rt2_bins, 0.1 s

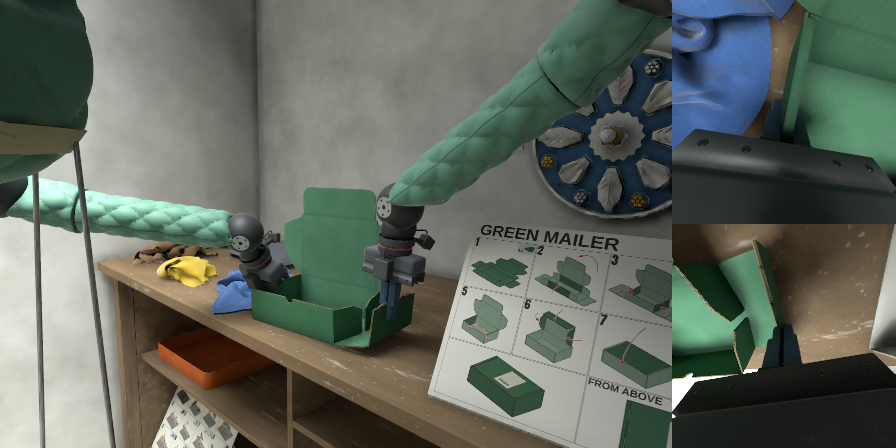R 558 -425 77, 5 9 -100, -44 -89 -10, 3. L 720 -141 22, 43 -22 -88, -44 -90 0, 9. Base. Camera -294 -523 379, 96 23 -15, 23 -97 1

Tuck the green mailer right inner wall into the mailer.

0 132 137 138 118 133 126 255 128 128 128 128 128 128 237 128 128 128
